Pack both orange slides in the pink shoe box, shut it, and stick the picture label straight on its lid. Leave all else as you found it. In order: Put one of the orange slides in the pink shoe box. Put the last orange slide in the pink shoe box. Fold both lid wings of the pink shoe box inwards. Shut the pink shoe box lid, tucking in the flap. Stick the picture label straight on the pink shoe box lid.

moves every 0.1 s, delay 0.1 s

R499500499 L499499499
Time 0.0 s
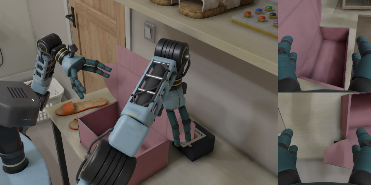C531 R520632422500600500445500584112t519434631i519566631m481566631r481434631e485615365 L462634485576543452441517421112t519566631i519434631m481434631r481566631e391679528

B496502502
B484508508
B469514516
B457520523
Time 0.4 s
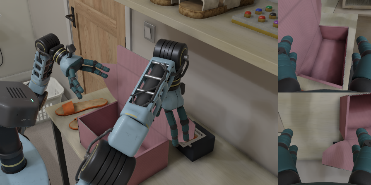C531 R518633423499600500444500583112t519434631i519566631m481566631r481434631e483615365 L458635486577543453442516420112t519566631i519434631m481434631r481566631e387679528

R491496498 B451523526
L497500500 B451523526
B458519522
B470514516
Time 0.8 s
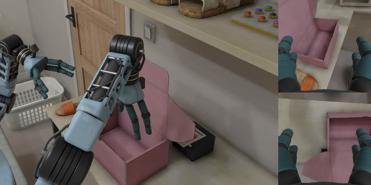C531 R491632427501600500438500578112t519434631i519566631m481566631r481434631e464615367 L427634486581542459448517416112t519566631i519434631m481434631r481566631e357679523

B485507508
hold
hold
hold
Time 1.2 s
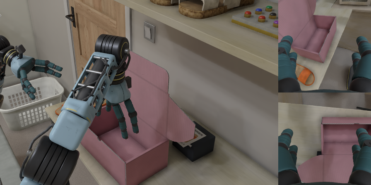C531 R485632428500600500436500577112t519434631i519566631m481566631r481434631e456615368 L420634485581543460450517415112t519566631i519434631m481434631r481566631e345679520

hold
hold
hold
hold
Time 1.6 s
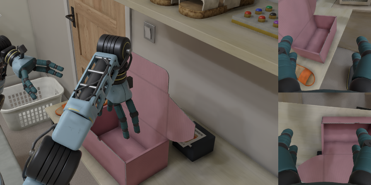C531 R485632428500600500436500577112t519434631i519566631m481566631r481434631e457615368 L420634485581543460450517415112t519566631i519434631m481434631r481566631e345679520

hold
hold
hold
Re501497498 Le498500500
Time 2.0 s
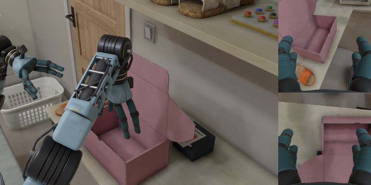C531 R485633429500600500436500577112t519434631i519566631m481566631r481434631e457615368 L421634485581543460450517415112t519566631i519434631m481434631r481566631e345679520

Re502494496 L499500498e496499499
Re503490494 Le494498499
Re503489492 Le492498499
Re503487491 Le491497498
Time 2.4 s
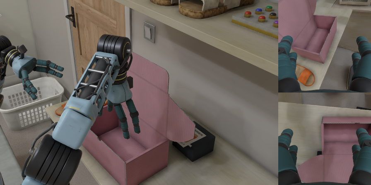C531 R485632429500600500436500577112t519434631i519566631m481566631r481434631e457613367 L420634485581543460450517415112t519566631i519434631m481434631r481566631e344679520

R499500498e504485491 Le490496498
Re504483490 Le489495497
Re505482490 Le488495496
Re505480490 Le487494495
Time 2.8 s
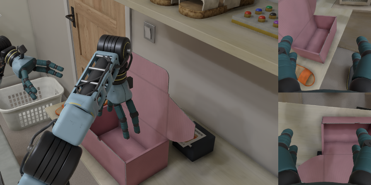C531 R485633428500600500436500577112t519434631i519566631m481566631r481434631e458608364 L420634485581543460450517415112t519566631i519434631m481434631r481566631e341678519

R500501499e506479490 Le487494494
Re506478491 Le487493493
Re506478491 L500501499e488494492
Re506478492 Le488494492
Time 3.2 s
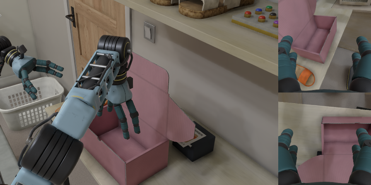C531 R485633428500600500436500577112t519434631i519566631m481566631r481434631e460601360 L420634485581542460450517415112t519566631i519434631m481434631r481566631e336675518

Re506478493 Le490494491
Re506478493 Le491494491
Re506478494 Le492494490
Re506478495 Le492494489
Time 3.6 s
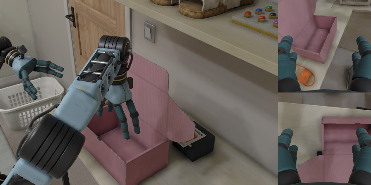C531 R485633429500600500436500577112t519434631i519566631m481566631r481434631e462593357 L420635485581542460450517415112t519566631i519434631m481434631r481566631e332674515

R499499498e505478495 Le493495488
Re505478496 Le493495487
Re505478497 L499499499e494495487
Re506479498 Le494494486
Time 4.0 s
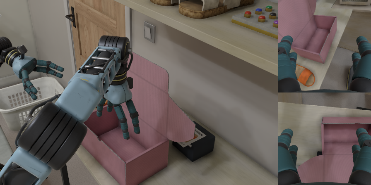C531 R485633428500600500436500577112t519434631i519566631m481566631r481434631e463586355 L420635485581542460450517415112t519566631i519434631m481434631r481566631e330672510

R500499499e506479498 Le494493485
Re505478499 Le493493484
Re505480499 Le493492485
Re504483500 L499499498e494493488
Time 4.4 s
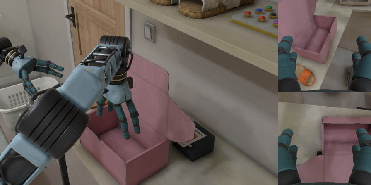C531 R485633428500600500436500577112t519434631i519566631m481566631r481434631e465578354 L420635485581542460450517415112t519566631i519434631m481434631r481566631e327670505

Re503487500 Le496494490
Re502490500 Le497495493
R499498499e502492500 Le498495494
Re502494500
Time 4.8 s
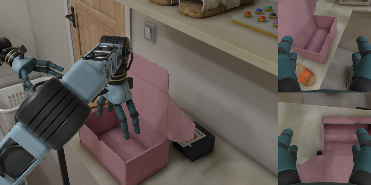C531 R485633428500600500436500577112t519434631i519566631m481566631r481434631e466573354 L420635485581543460450517415112t519566631i519434631m481434631r481566631e326669501

hold
hold
hold
R503500498501504502500t500503500i500497500m500497500r500503500e506505498 L503509506501502502500t500497500i500504500m500504500r500496500
R506500497502508504500t500512500i500488500m500488500r500512500e512511495 L507519513501505504500t500488500i500512500m500512500r500488500
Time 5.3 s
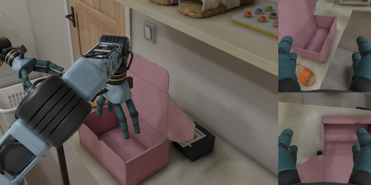C531 R485632428500600500436500577112t519434631i519566631m481566631r481434631e467571354 L420635485581543460450517415112t519566631i519434631m481434631r481566631e325668500

R511502495503514507500e519519492 L512529520502507506500t500488500i500512500m500512500r500488500
R514503494503518509500t500511500i500489500m500489500r500511500e522524490 L514534524502508508500t500489500i500511500m500511500r500489500
R517503494504520510500t500511499i500490499m500490499r500510499e523527489 L515536525503509508500t500489500i500511500m500511500r500489500
R517503493504521511500t500511500i500489500m500489500r500511500e522528489 L515537526503509508500t500489500i500511500m500511500r500489500
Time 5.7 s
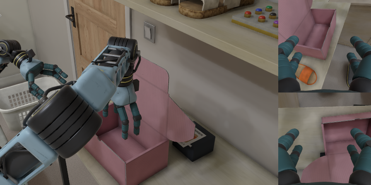C531 R488633428493600503448494585092t519446631i519554632m481554632r481446632e472577352 L424643491576548455443515419091t519553631i519446631m481446631r481554631e326667501

R516502493504521511500t500511500i500489500m500489500r500511500e520529488 L515538526503509508500t500489500i500511500m500511500r500489500
R516502493504521511500t500512500i500488500m500488500r500512500e518529489 L514538526503509508500t500498500i500504500m500504500r500496500
R516503493504521510500t500512500i500489500m500489500r500511500e516529489 L514537525503508508500t500485499i500523498m500523498r500477498
R517503493504521510500t500505500i500489500m500489500r500511500e513527489 L514537525503508508500t500499500i500501500m500501500r500499500
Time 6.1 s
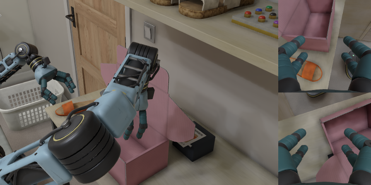C531 R494634426482598511472484595065t519461631i519542631m481542631r481458631e479586347 L429656500565556449433511427068t519542631i519457631m481457631r481543631e332665504

R516503493504522510500t500504500i500495500m500495500r500505500e509522490 L515537526503508508500t500484497i500523496m500523496r500477496
R516503493504522511500t500501500i500499500m500499500r500501500e505516490 L515537526503509508500t500504500i500495500m500495500r500505500
R515503494504521511500t500508499i500490498m500490498r500510498e504514491 L515537526503509508500t500504500i500494500m500494500r500506500
R515503494504521511500t500501500i500499500m500499500r500501500e504516490 L514537525503508508500
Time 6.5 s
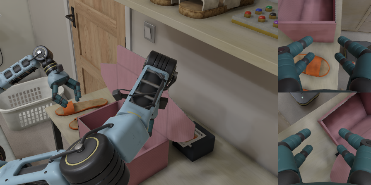C531 R500635424474594521499478598050t519468631i519533631m481533631r481467631e482594343 L434670509554563444424506435042t519531630i519472630m481472630r481528630e341664507

R515502494504521510500t500507499i500488498m500488498r500512498e504516490 L513533522503507507500
R516503493504521510500t500498500i500502500m500502500r500498500 L511527518502506506500
R515503493504521510500 L507516511502504504500
R515503493504521510500i500505501m500505501r500495501 L503508505
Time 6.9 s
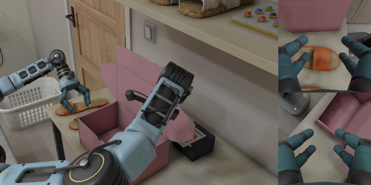C531 R505636423469589532526475593037t519473631i519526630m481526630r481474630e483600339 L439682517542568440418501443060t519538631i519462631m481462631r481538631e353662509

R514502494504521510500 L500501501
R513502494504520510500
R511502495504517508500
R509502496503513506500
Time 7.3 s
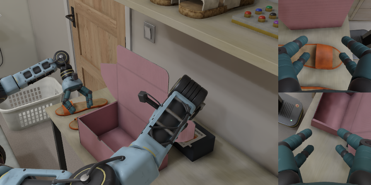C531 R511637421468584544551476582045t519470631i519531631m481531631r481469631e483603335 L440684519540570440417500444060t519538631i519462631m481462631r481538631e355661509

R505501498502508504500
hold
R499499499
hold
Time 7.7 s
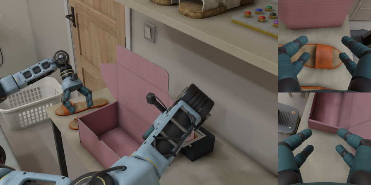C531 R513638420469580551562477575045t519470631i519531631m481531631r481469631e483605333 L440684519540570440417500444060t519538631i519462631m481462631r481538631e355661509

hold
hold
hold
R498499499 L498499499
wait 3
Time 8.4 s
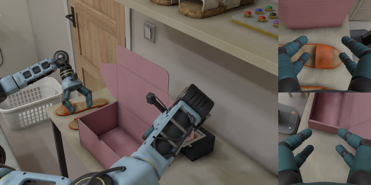C531 R513638420469580551562477575045t519470631i519531631m481531631r481469631e483605333 L439684519540570441417500444060t519538631i519462631m481462631r481538631e355661509

R498499500
hold
L499501499
R501500498500503501500 L501507496502500501500
R504500497501507503500 L503515493504500503500
R508501496502512506500 L504520492505500503500
R511502495503516508500 L504521492504500503500
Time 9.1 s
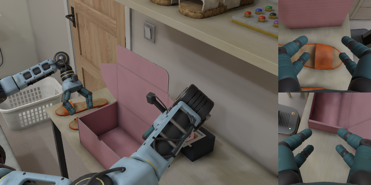C531 R514638420469580552565478573045t519470631i519531631m481531631r481469631e483606332 L440686518539571442417500444060t519538631i519462631m481462631r481538631e355661509

R513503495504518509500 L503520494
R513503494504519509500 L501518495
R513503495504520510500 L500517497501500500500
R513502495504520510500 L500516497
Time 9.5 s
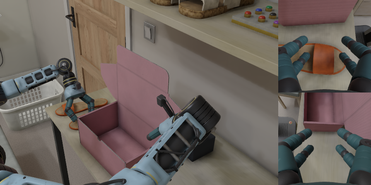C531 R518639418472575561580483558045t519470631i519531631m481531631r481469631e482609329 L441693516537574444417499444060t519538631i519462631m481462631r481538631e355663508

R513502495504520510500 L500511498
R512502495504519509500
R512503495503519509500
R511503495503518508500
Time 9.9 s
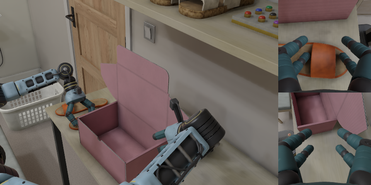C531 R523639417479569570593491537045t519470631i519531631m481531631r481469631e480612325 L442698515537574445417500444060t519538631i519462631m481462631r481538631e355664507

R509502496503515507500
R507501497502511505500
R503500498501507503500
hold
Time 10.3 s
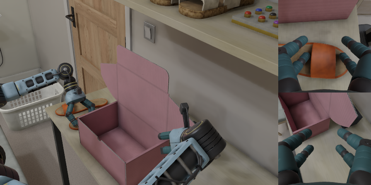C531 R527640416487565575598499519045t519470631i519531631m481531631r481469631e479614322 L442698515537574445417500444060t519538631i519462631m481462631r481538631e355664507

hold
hold
Lt500494500i500506500m500506500r500494500
Lt500488500i500512500m500512500r500488500
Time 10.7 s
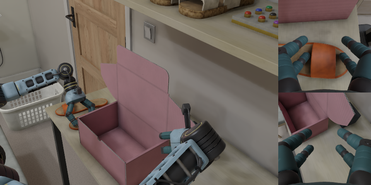C531 R528640416488565576599500515045t519470631i519531631m481531631r481469631e478615322 L442698515537574445417500444060t519538631i519462631m481462631r481538631e355664507

Lt500488500i500512500m500512500r500488500
Lt500490500i500511500m500511500r500489500
Lt500494499i500509498m500509498r500491498
Lt500489496i500518494m500518494r500481494
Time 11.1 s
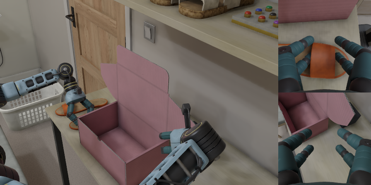C531 R528640416488565576599500515045t519470631i519531631m481531631r481469631e478615322 L442698515537574445417500444034t519525631i519474631m481473631r481527631e355664507

Lt500483493i500527489m500528488r500471488
Lt500484494i500524489m500529488r500470487
L498498499t500493498i500512495m500523491r500474490
L492491494500499500500t500513506i500481508m500494504r500499501
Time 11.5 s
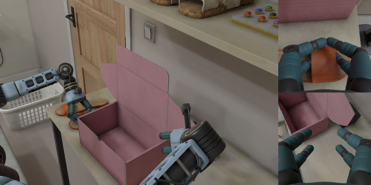C531 R528640416488565575599500515045t519470631i519531631m481531631r481469631e478615322 L442698515537574444417500444000t519509625i519497623m481484627r481523630e355664507

L484483489500497500500m500491505
L477474484500496499500m500488506r500503502
L472469481500496499500m500491503r500503502e466502499
L471466478499495499500r500502501
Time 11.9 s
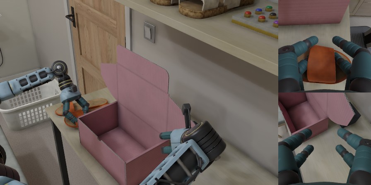C531 R528640416488565575599500516045t519470631i519531631m481531631r481469631e478615322 L437692511539574446419500441026t519522631i519480631m481475632r481522631e349665507

L471464478499493499500m500499500
L474460481498489499500m500502499
L477458484498485498500m500504499r500498499
L485460489498481498500m500505498r500497499
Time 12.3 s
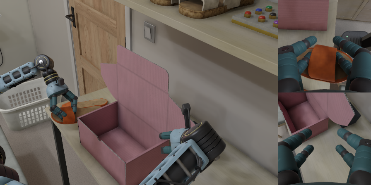C531 R528640416488564576599500516045t519470631i519531631m481531631r481469631e479615322 L428679505546573450426501433028t519522631i519478631m481471633r481526632e336664507

L492464494498479498500m500506498r500496499
L498468499498477498500m500507498r500495499
L501470501498477497500m500507498e489496498
L504471500499477497500m500508498r500494498
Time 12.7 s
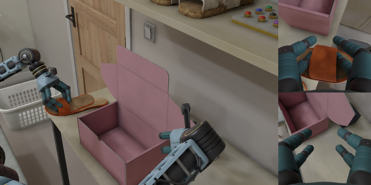C531 R528640416488565575599500516045t519470631i519531631m481531631r481469631e479615322 L426667503559572462445500416028t519522631i519478631m481473632r481526632e327660506

L506473499499477497500m500508498r500493498
L511476496499477498500m500508498
L518479493499477498500m500509498r500492498
L527484488499477499500m500509498r500492498
